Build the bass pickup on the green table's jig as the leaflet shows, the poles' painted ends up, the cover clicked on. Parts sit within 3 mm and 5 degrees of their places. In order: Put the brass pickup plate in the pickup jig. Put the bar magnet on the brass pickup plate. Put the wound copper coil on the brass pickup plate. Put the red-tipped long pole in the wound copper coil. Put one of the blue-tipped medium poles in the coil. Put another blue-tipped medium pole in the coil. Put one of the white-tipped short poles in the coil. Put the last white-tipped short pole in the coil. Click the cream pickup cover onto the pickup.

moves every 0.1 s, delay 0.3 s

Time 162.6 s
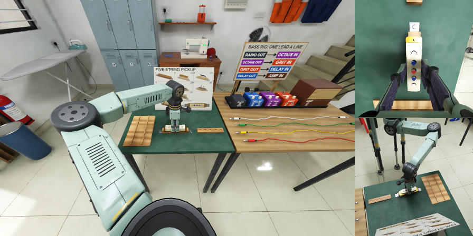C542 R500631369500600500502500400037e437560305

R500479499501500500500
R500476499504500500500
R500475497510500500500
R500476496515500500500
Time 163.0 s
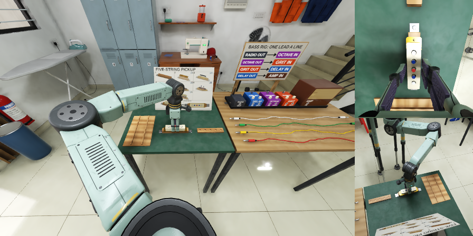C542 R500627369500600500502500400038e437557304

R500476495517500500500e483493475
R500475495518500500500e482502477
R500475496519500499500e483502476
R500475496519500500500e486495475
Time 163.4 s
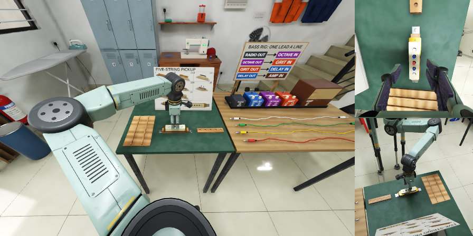C542 R500617368500599516502516401060e433552296

R500475495518500500500e489493476
R501474494518500500500e488501479
R500475495518500500500e487511483
R500474495519500500500e487511483
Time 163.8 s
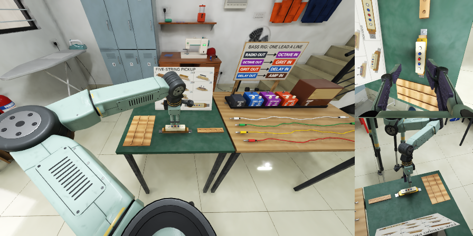C542 R500606366500591542502542409060e427551285

R500474495518500500500
R500474495518500500500
R500477495517500500500
R500479496515500500500
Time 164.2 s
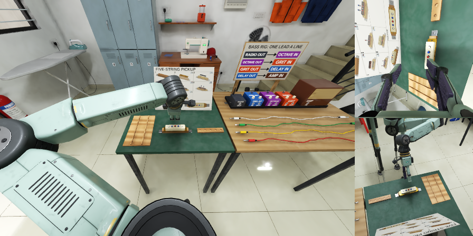C542 R500595364500577564502564423060e422554278

R500485497511500500500
R500490498507500500500
hold
hold
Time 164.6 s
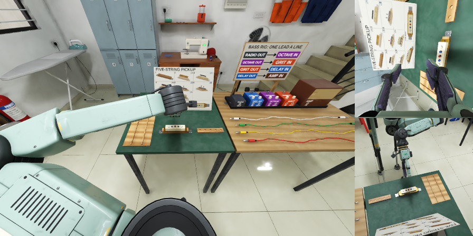C542 R500586362500561579502579439060e419554272

hold
hold
R500500500
hold
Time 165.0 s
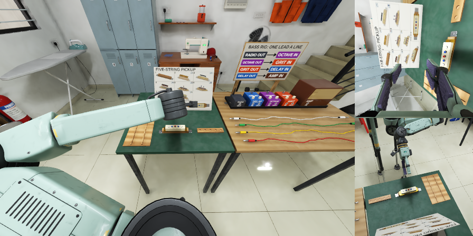C542 R500585361500557582502582443060e419555271

hold
hold
hold
hold
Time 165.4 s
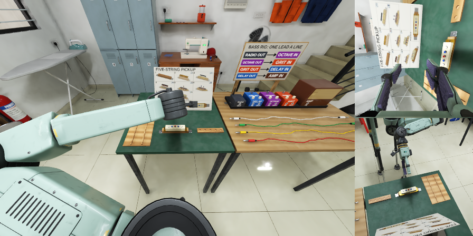C542 R500585361500558582502582442060e419555272

hold
hold
hold
hold
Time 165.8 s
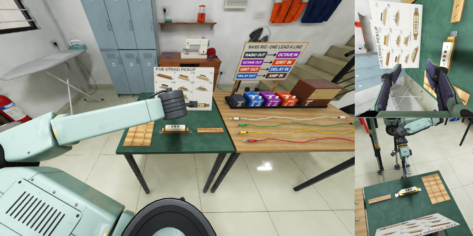C542 R500585361500558582502582442060e419555272

done
